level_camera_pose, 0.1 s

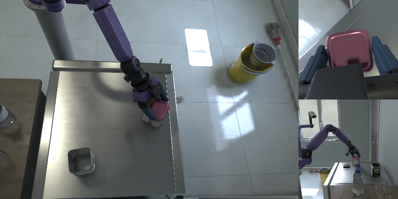R 140 756 308, 54 78 -32, -51 1 -86, 81. Camera 1726, 13 91 41, 99 -14 0
R535689327554578468449501414081

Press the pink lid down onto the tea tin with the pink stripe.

R535692327554578468449501414071
